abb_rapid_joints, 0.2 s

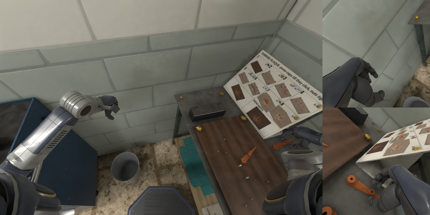R joints 63 57 28 25 15 -85 -101, 381 -655 28, 4 1 -100, 94 35 4, 28, tips 15 25 124, 24 68 125, 6 68 125, -10 40 66, -22 39 59. L joints 71 53 -87 113 39 -73 28, 471 227 153, 0 1 -100, -99 16 0, 21, tips 15 -22 124, 15 -72 125, 7 -43 74, -10 -40 66, -21 -39 60. Torso joints 626. Base. Head 0 53. Camera 107 -1 680, 60 0 -80, 0 -100 0
T_ROB_R: MoveAbsJ [62.8,56.9,28.4,25.2,15.4,-85.0,-100.5], vmax, fine, tool0;
T_ROB_R: g_MoveTo 28.2;
T_ROB_R: Set_thumb [15.1,25.2,124.1];
T_ROB_R: Set_index [23.8,68.4,125.1];
T_ROB_R: Set_middle [6.3,68.4,125.1];
T_ROB_R: Set_ring [-10.1,40.2,66.1];
T_ROB_R: Set_little [-21.7,39.4,59.3];
T_ROB_L: MoveAbsJ [70.6,53.3,-86.7,113.3,39.1,-73.3,27.7], vmax, fine, tool0;
T_ROB_L: g_MoveTo 20.7;
T_ROB_L: Set_thumb [14.7,-22.0,123.8];
T_ROB_L: Set_index [15.2,-72.0,125.3];
T_ROB_L: Set_middle [6.5,-43.5,73.8];
T_ROB_L: Set_ring [-9.6,-40.1,66.3];
T_ROB_L: Set_little [-21.1,-38.7,59.7];
Set_torso [626.4];
Set_base [0.0,0.0,0.0];
Set_head [0.0,52.7];

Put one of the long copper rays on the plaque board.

T_ROB_R: MoveAbsJ [63.5,57.0,28.3,22.3,15.5,-82.5,-101.9], vmax, fine, tool0;
T_ROB_R: g_MoveTo 23.0;
T_ROB_R: Set_thumb [15.1,27.2,124.1];
T_ROB_R: Set_index [23.8,66.8,125.1];
T_ROB_R: Set_middle [6.3,66.8,125.1];
T_ROB_R: Set_ring [-9.1,40.2,66.1];
T_ROB_R: Set_little [-21.2,39.3,58.7];
T_ROB_L: g_MoveTo 20.9;
T_ROB_L: Set_thumb [14.8,-22.7,123.9];
T_ROB_L: Set_index [15.1,-71.4,125.3];
T_ROB_L: Set_ring [-9.6,-40.1,65.9];
T_ROB_L: Set_little [-21.3,-39.2,59.3];
